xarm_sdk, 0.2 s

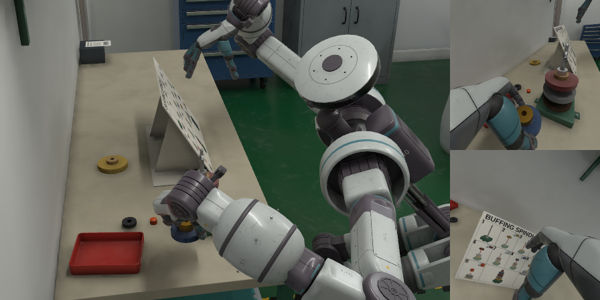R 590 -119 287, 0 0 -100, 100 0 0, 119, tips 21 -14 152, 30 130 154, 6 130 154. L 596 421 90, -22 -36 -90, -86 51 1, 49, tips 21 -10 153, 22 -103 155, 8 -56 79. Camera 388 1635 961, 8 -88 -47, -100 -9 0
right.set_servo_cartesian([590.4, -118.8, 286.9, 179.8, -0.1, 90.0])
right.set_gripper_position(850)
right.move_thumb(21.3, -13.5, 151.9)
right.move_index(29.9, 129.6, 153.6)
right.move_middle(5.7, 130.1, 154.5)
left.set_servo_cartesian([596.4, 421.5, 89.5, 179.6, -25.2, -120.2])
left.set_gripper_position(350)
left.move_thumb(21.3, -10.2, 153.4)
left.move_index(21.6, -103.2, 154.9)
left.move_middle(8.4, -56.0, 78.5)

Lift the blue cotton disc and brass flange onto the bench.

right.set_servo_cartesian([590.3, -118.9, 286.8, 179.9, -0.1, 90.0])
right.move_thumb(21.3, -13.4, 152.0)
right.move_index(30.0, 129.5, 153.6)
left.set_servo_cartesian([600.8, 428.9, 45.4, 179.8, -24.9, -120.3])
left.set_gripper_position(240)
left.move_thumb(22.4, -28.9, 152.4)
left.move_index(23.4, -84.4, 153.7)
left.move_middle(8.4, -56.0, 78.4)
